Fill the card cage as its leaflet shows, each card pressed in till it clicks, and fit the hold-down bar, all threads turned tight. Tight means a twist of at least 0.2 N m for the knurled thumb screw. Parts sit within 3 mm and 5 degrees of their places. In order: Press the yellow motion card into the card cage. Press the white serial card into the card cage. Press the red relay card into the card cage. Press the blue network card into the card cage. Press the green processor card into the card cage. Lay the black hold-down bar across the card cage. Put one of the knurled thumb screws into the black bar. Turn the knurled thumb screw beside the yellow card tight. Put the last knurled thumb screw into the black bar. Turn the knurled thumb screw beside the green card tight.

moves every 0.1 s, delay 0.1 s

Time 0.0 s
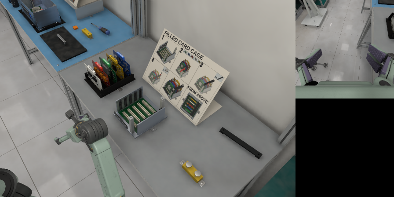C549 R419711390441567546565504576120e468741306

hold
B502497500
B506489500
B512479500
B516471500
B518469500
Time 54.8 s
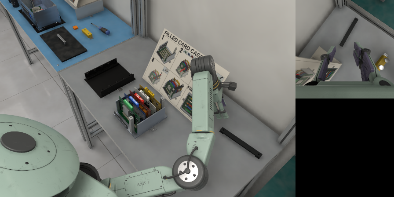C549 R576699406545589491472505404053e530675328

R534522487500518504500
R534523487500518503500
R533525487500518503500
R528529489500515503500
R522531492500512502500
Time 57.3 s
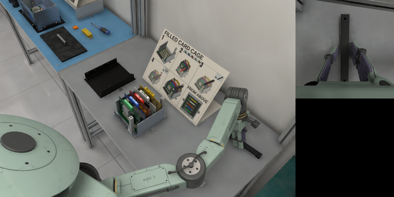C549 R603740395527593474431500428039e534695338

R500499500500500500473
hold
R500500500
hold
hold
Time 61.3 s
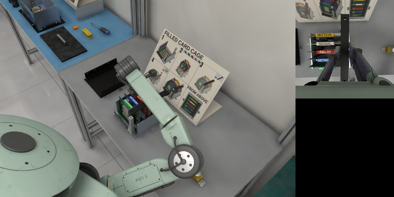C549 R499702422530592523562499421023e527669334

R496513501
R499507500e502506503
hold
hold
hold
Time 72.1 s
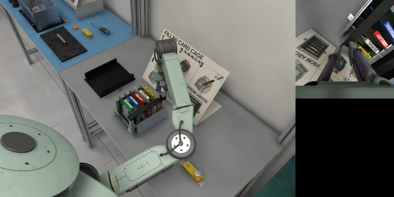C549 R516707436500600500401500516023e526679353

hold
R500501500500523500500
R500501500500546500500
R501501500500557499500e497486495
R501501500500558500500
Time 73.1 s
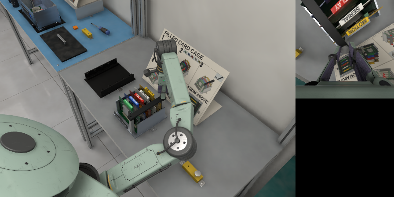C549 R515707436500600500507500600023e524671350

R501501500500557500500
R501501499499558500500e497492497
R501501499499557500500e498496499
R501501499499557500500e499497499
R501501499499557500500e500501501
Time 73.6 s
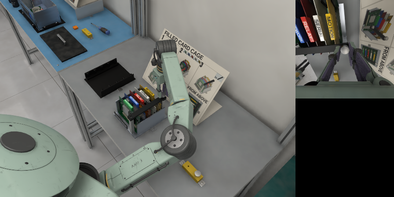C549 R515707436500600500589500545023e522666348

R501501499499558500500
R501501499499556500500e501503501
R501501499500558500500
R501501499500558500500e501502500
R501501499500557500500e501502500
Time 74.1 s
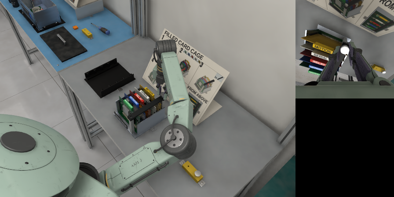C549 R515707437500600500588500453023e522666348

R501501499500558500500e500500500
R501501499500557500500e501502500
R500501499500558500500
R500501499500558500500e501502500
R500501499500558500500
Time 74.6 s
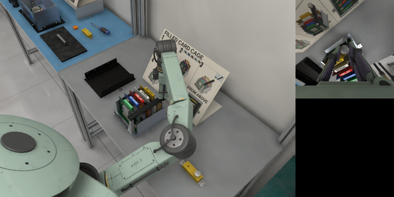C549 R516707436500600500494500400023e522666348

R500501499500558500500e502503500
R500501499500557500500e502503500
R500501499500556500500
R500501499500554500510e492484495
R500501500500533500509
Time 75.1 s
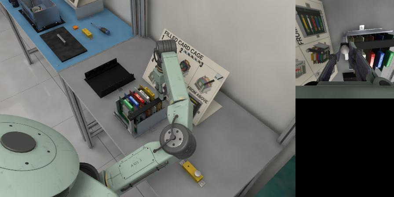C549 R516707436500600500411500455023e522665348

R500500500500506500500
R500499501500477500500
R500499500500456500500
R500500500500446500500
R500501500500444500500
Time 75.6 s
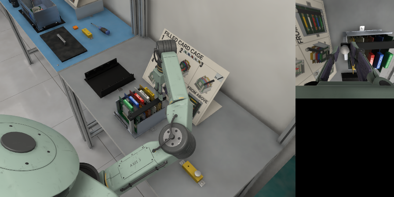C549 R516707436500600500424500435032e521664348

R500500500500443500500
R500500500500444500500
R500500500500444500500
R500500500500445500500
R500500500500444500500
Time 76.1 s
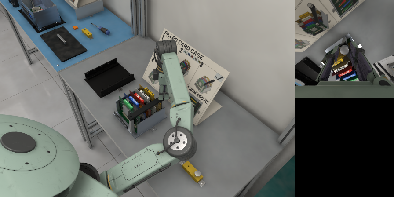C549 R516707436500600500516500401032e524671350

R500500500500444500500
R500501500500444500500
R500500500500444500500e501504502
R499500500500443500500e500499501
R500500500500444500500
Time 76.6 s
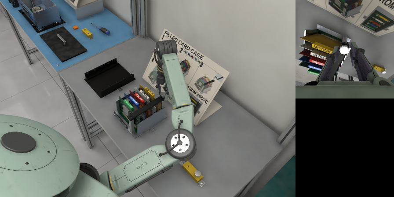C549 R516707436500600500593500462032e526676351

R500500500500444500500e500500500
R500501500500445500500e499497499
R500500500500445500500
R500500500500444500500e501504502
R500500500500444500500e499497499
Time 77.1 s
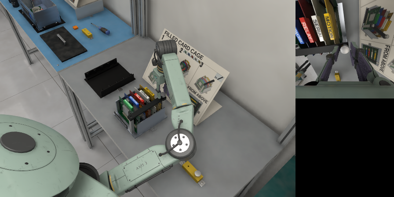C549 R516707436500600500586500550032e526676351

R500500500500443500500
R500499500500443500500e500501502
R500500500500443500500e499496500
R500500500500444500500
R500500499500444500500
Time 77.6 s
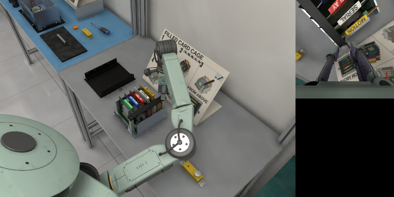C549 R516707436500600500491500600032e526675352

R500501500500444500500e500499499
R500500501500445500500
R500499500500444500500
R500501500500447500468
R501501500500464500500
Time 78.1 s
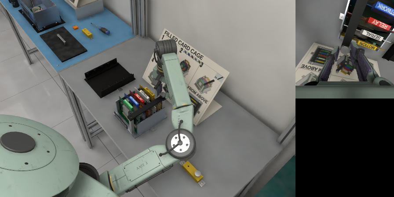C549 R516707436500600500411500545032e526677352

R500500500500484500500
hold
hold
hold
hold
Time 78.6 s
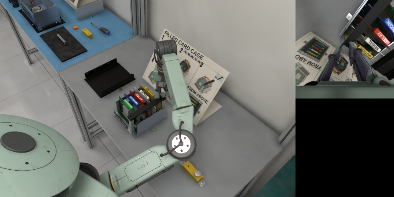C549 R516707436500600500403500523023e526679353

R501500500500523500500e498492497
R501500500500547500500
R501500500500556500500
R501500500500558500500
R501500500500558499500
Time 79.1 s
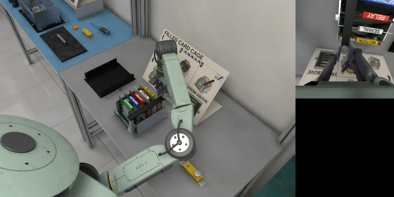C549 R515707436500600500435500576023e525675351

R501500500500559499500
R501500500500558500500
R501500500500558500500
R501500500500558500500
R501500500500559500500
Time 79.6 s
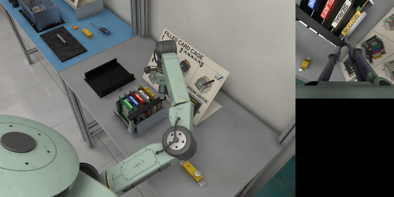C549 R515707436500600500533500594023e524669349

R501500500499559500500e498495499
R501500499499558500500
R501500499500558500500e501502501
R501500499500557500500
R501500499500558500500e501501501
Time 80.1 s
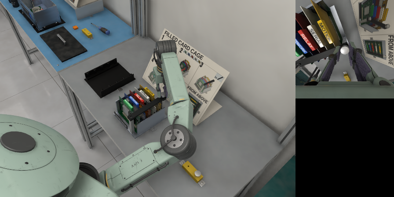C549 R515707436500600500598500519023e522666348

R501500499500559500500e501501501
R501500499500558500500e500500500
R501500499500557500500e500501501
R501500499500557500500
R501500499500558500500e501501500
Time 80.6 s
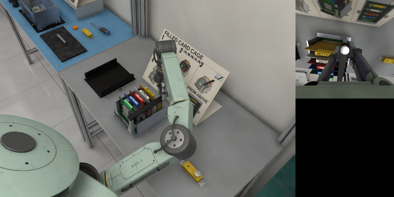C549 R515707436500600500565500424023e522666348

R501500499500558500500
R501500499500557500500e501501500
R501500499500557500500e501502500
R500500499500558500500e500500500
R500500499500557500500e501502500
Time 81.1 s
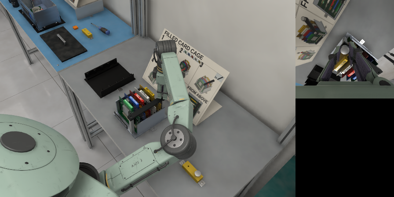C549 R516707436500600500468500405023e522666349

R500500499500558500500
R500500499500552500500
R500500499500546500500e491482496
R501500500500531500510e486476495
R501499500500513500509
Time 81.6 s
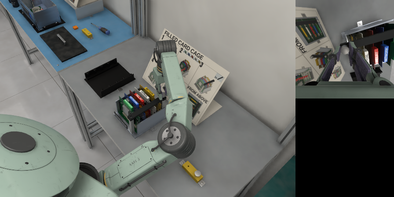C549 R516708436500600500407500464023e520662348

R501499500500491500500e503504500
R500500500500466500500
R500501500500450500500
R499500500500444500500
R499500500500443500500e508518505
